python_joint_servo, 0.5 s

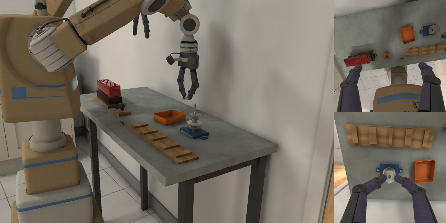R joints 126 12 -126 76 -71 39 53, 466 -210 157, -1 0 -100, -13 99 1, 16, tips 0 -17 146, 0 17 147. L joints 156 -14 -144 65 -50 84 -101, 401 81 345, 0 0 -100, 0 -100 0, 126, tips 0 75 146, 0 -74 147. Torso joints 443. Base. Camera -38 -1162 437, 39 87 -31, 91 -41 1
right.servo_j([2.195, 0.214, -2.198, 1.332, -1.240, 0.674, 0.920])
right.gripper.move(0.016)
right.move_thumb(0.000, -0.017, 0.146)
right.move_index(0.000, 0.017, 0.147)
left.servo_j([2.724, -0.251, -2.506, 1.134, -0.869, 1.461, -1.764])
left.gripper.move(0.126)
left.move_thumb(0.000, 0.075, 0.146)
left.move_index(0.000, -0.074, 0.147)
torso.move(0.443)
base.move(0.000, 0.000, 0.000)

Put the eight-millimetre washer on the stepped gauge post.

right.servo_j([2.109, 0.088, -2.299, 1.069, -1.211, 0.751, 0.808])
right.gripper.move(0.002)
right.move_thumb(0.000, -0.010, 0.143)
right.move_index(0.000, 0.007, 0.143)
left.servo_j([2.726, -0.249, -2.503, 1.136, -0.871, 1.460, -1.764])
